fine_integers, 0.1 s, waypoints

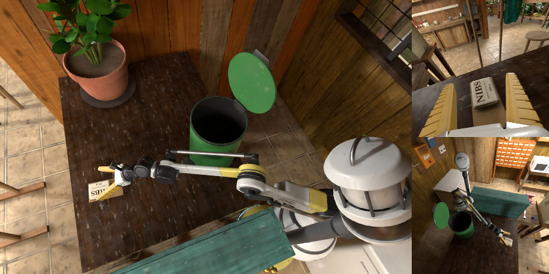R 492 878 95, 17 84 -52, 98 -21 0, 111. Camera 49 612 1157, 42 -23 -88, -36 -93 7
49214,87763,9518,-17880,-14487,-10024,11095

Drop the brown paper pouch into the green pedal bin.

49291,89342,3518,-17880,-14488,-10024,11098
